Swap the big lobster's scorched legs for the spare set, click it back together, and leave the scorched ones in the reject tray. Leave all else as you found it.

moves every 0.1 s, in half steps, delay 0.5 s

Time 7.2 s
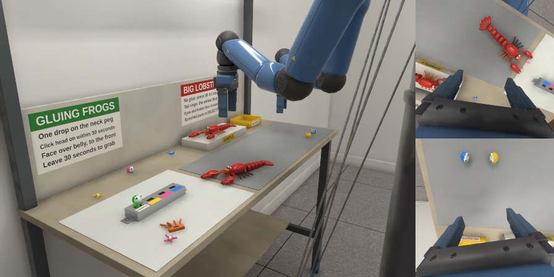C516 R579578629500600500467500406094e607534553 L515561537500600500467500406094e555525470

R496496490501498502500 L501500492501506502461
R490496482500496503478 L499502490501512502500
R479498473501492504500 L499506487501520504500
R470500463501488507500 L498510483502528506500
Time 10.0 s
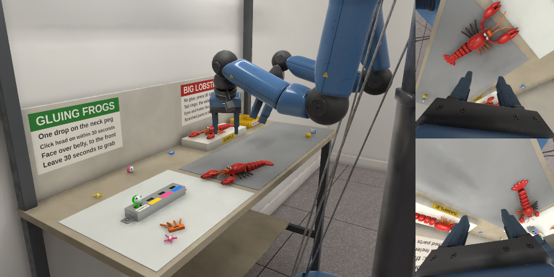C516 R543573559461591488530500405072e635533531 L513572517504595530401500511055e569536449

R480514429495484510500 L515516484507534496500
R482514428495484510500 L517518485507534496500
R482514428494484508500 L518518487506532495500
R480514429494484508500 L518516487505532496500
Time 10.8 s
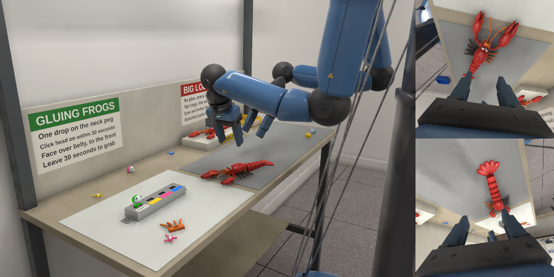C516 R534577527453583472551500414072e642531542 L517578509525591533419500559055e569536446

R498500489 L503502497
hold
hold
hold
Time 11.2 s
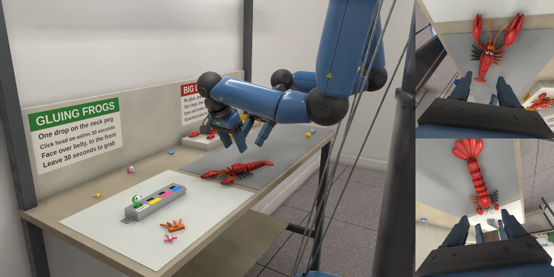C516 R531580514451579464559500420072e639532547 L521582506535589530435500576055e568536447

hold
R497504500 L503506503
R496510501 L504516505
R494516502501498502500 L507528508500498500500
R493522501 L508538512501496502500
R492528499500496500500 L509542513
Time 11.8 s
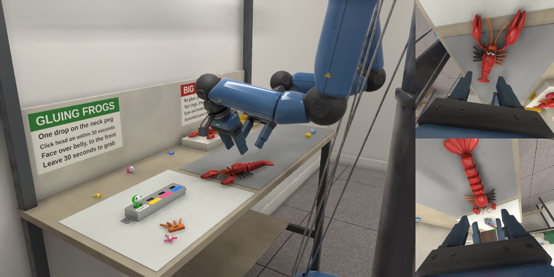C516 R531580512451579462561500421072e638533548 L521583505538588528439501579055e567536447

R490530501 L508542512500498500500
R491528502500498500500 L505538509500498500500
R494524502 L501532504
R498518501 L501524502
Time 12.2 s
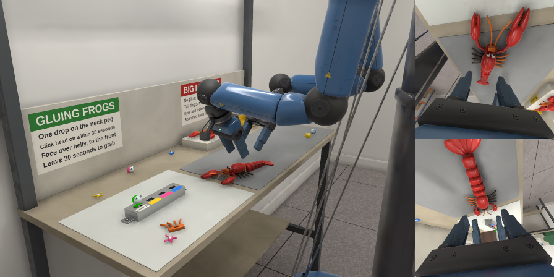C516 R529583512451579462562501421072e637533547 L523587507537588529438500579055e568536447

R500514500 L502516499
R502510499 L500508500
R500504500 L500506500
R500502500
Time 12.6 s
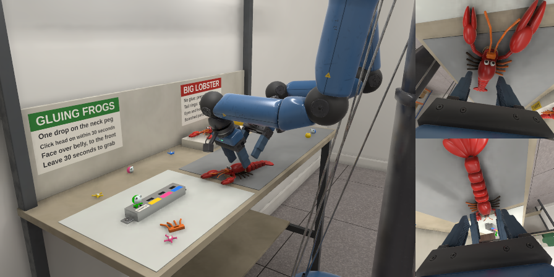C516 R527589512452579461563500423072e635534546 L524596509537588529437500578055e568536447

hold
hold
L500498500500498500460
L500498500500498500460
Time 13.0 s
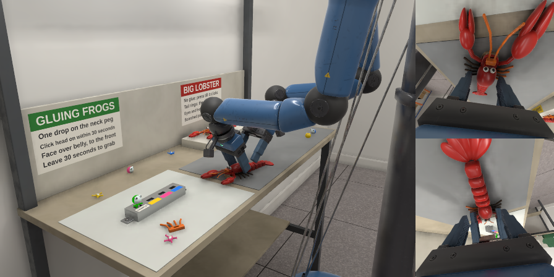C516 R527592512452579461563500423072e634534546 L524600509537588530437500578055e568536447

L500500500500500500460
L500500500500500500460
L500500500500500500490
L500500500500500500490
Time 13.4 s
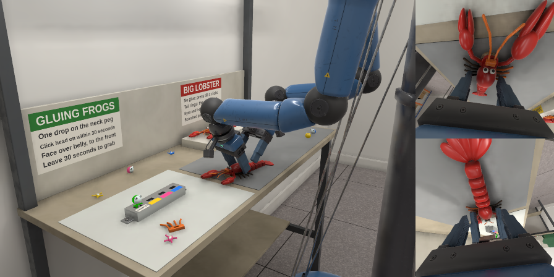C516 R527592512452579461563500423072e634534546 L524600509537588530437500578055e568536448

L500500500500500500490
hold
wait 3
R495506497
R489514491500498500500
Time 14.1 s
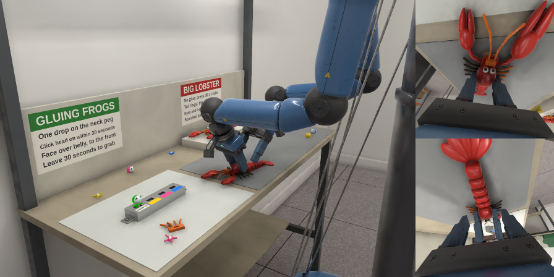C516 R527592512452579461563500422072e634534546 L524600509536588530437500577037e568536447

R485522486
R482526486
R487524488
R491518492
R495512497 L500498500
R499508498 L500496500
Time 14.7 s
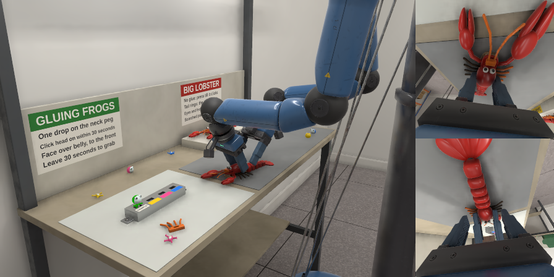C516 R526594511452579461564500423072e632534546 L524600509536588530437500577037e568536447

R500506500 L502494499
R500506500 L502492499
R500508500 L500490500
R500506500 L500486500
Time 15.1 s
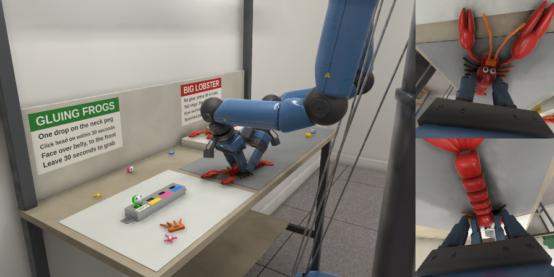C516 R523599509452579461564500423072e628535546 L524600509536588530437500577037e568536447

R500504500 L499482498
R501498502 L496480498
R507490505 L492480494
R511480509 L488482492
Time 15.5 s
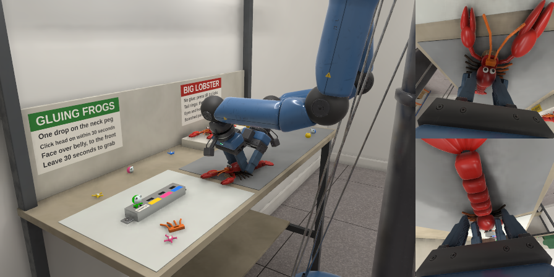C516 R523600509452578460564500423072e627535546 L524598509536588530437500577037e568536447

R515478511 L489486491
R514484509 L492488494
R508492506
L499498498
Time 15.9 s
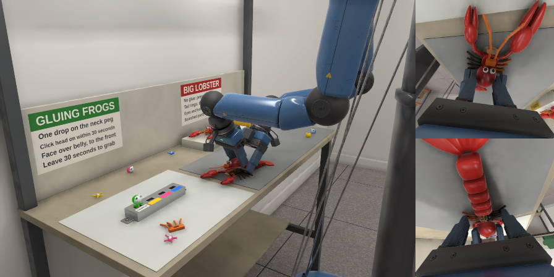C516 R523600509452579461564500423072e628535546 L523594509536588530437500577037e569536447

R500500500
hold
hold
R503492500 L489492496
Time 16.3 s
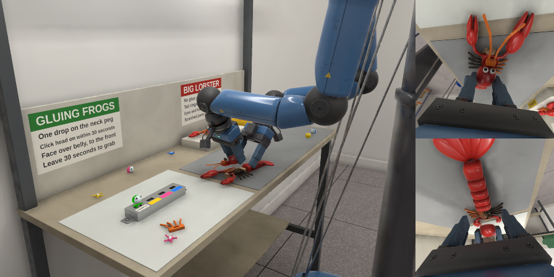C516 R526596511452579461564500423072e631534546 L521591507536588530437500577037e568536447

R505484503502500499491 L475484490
R507478505502504499500 L454470481
R505476503503510497500 L439462473
R502482499503518495500 L428460470
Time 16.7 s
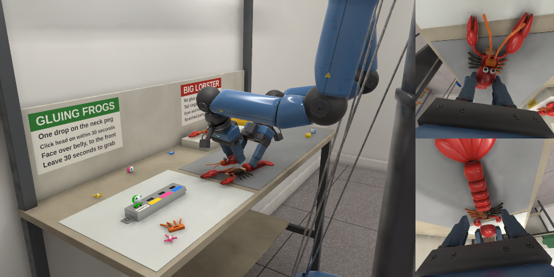C516 R526596511452579461564500423072e632534546 L521592507536588530437500577037e568536447

R500490494505524490500 L425466470
R499496493506528489500 L421476468
R498496491506530489500 L420488467
R499498493506530489500 L416494465
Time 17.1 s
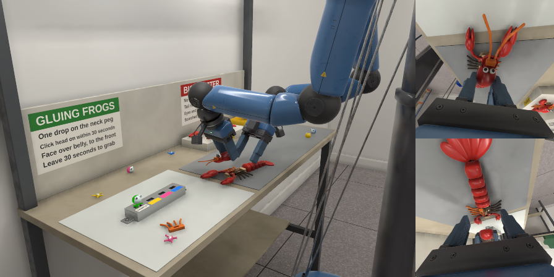C516 R527592512452579463562500422063e633534547 L514587504536588530437500577037e564535448

R499498493504530489500 L416496465
R501498492504530489500 L417496466
R501498492504530486500 L421496468
R501500492502530487500 L441496475
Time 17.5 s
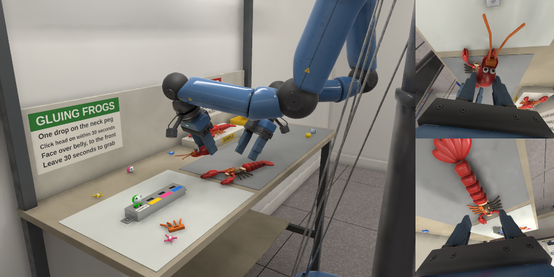C516 R527590511452584475546500411063e632534549 L497580497537588530437500577037e552532451

R499498490502532487500 L463496485
R502498490501532486500 L483498493
R504498489499530487500
R504500489499530487500
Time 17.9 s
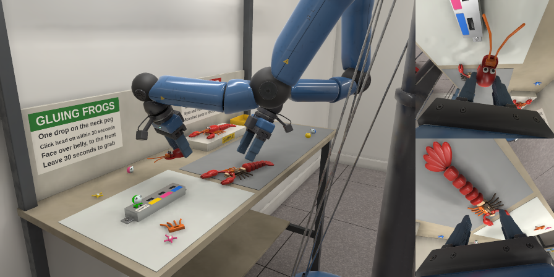C516 R527590509455589489525501403063e627535550 L478580489537588530437500577037e536526452

R502502490499530487500
R502504490499530487500
R502506490497530487500
R501504489495530488500
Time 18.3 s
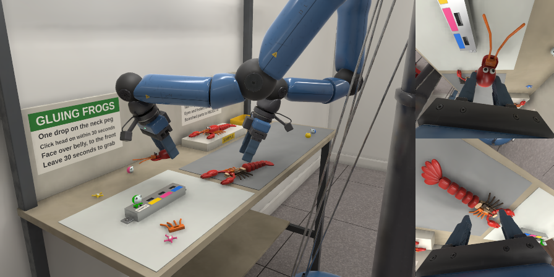C516 R527589507463593500500500400063e619536547 L471579486537588530437500577037e528521452

R502504487497530487500
R502506487495528488500
R502506487495530488500
R504506489495530488500
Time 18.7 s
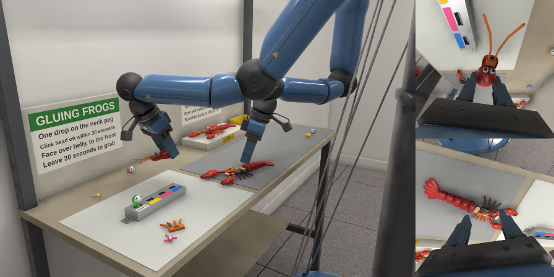C516 R528590504473596507477501403063e612536543 L471579486536588530437500577037e528521452

R502504487492530488500
R501504486491530489500
R501504486492530491500
R502504487492528491500
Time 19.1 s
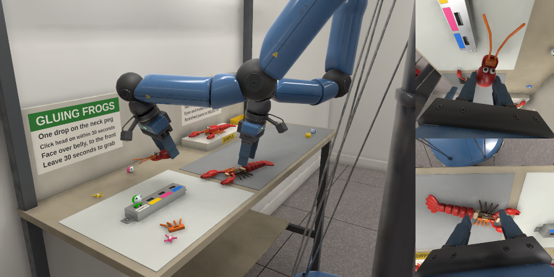C516 R528591502484598508456500410063e606536539 L471579486536588530437500577037e528521452

R502504487492526491500
R502504490495520494500
R500502494495514497500
R499500496
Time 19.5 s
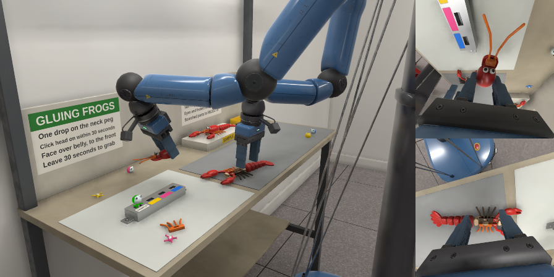C516 R528593499494600505436500423063e601536537 L471579486536588530437500577037e528521452

hold
hold
hold
hold
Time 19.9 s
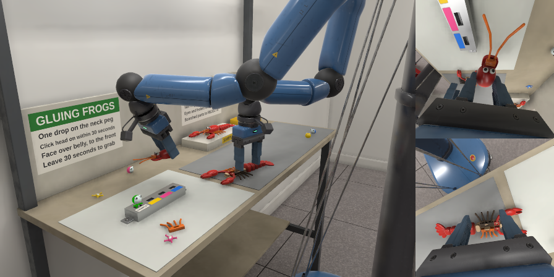C516 R529594497500600501423501436063e598535535 L471579486536588530437500577037e528521452

R501504502
R503512500
R503524500
R503530500501502502500
R503530500
R503526500500500500500
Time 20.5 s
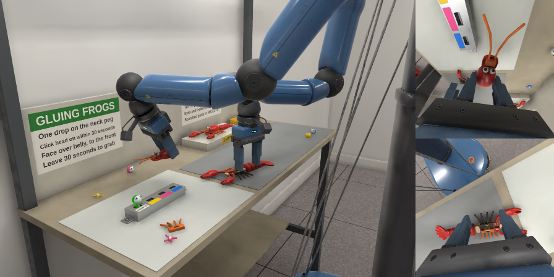C516 R529594496500600500422500437063e598535535 L471579486536588530437500577037e528521452

R501520502
R500514500
R500510500
R500506500
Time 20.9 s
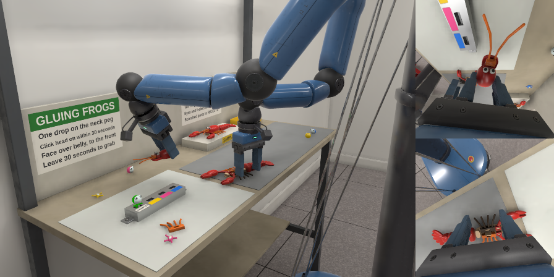C516 R529599496500600500422500438063e599535535 L471579486536588530437500577037e528521452

hold
hold
R500502500500500500488
hold
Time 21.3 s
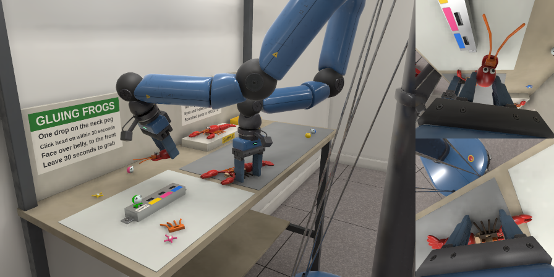C516 R529603496500600500422500438063e598535535 L471579486536588530437500577037e528521452

hold
hold
hold
hold
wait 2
